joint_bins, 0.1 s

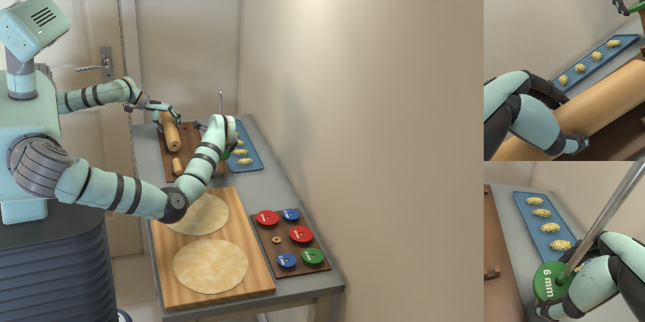R joints 62 14 -36 75 75 -80 46, 559 73 83, -20 30 -93, 83 56 0, 51, tips 13 5 105, 18 68 105, 4 69 105. L joints -2 49 5 123 67 -58 34, 447 317 55, 27 -29 -92, -94 11 -31, 39, tips 13 -13 105, 17 -64 105, 3 -64 105. Torso joints 260. Base. Camera 140 -1233 979, 29 78 -56, 94 -33 3

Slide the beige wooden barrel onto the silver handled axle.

128 128 128 128 128 128 128 113 128 128 128 128 128 128 128 128 128 131 133 131 131 133 124 136 75 128 128 128 128 128 128 128 128 128 128 128 128 128
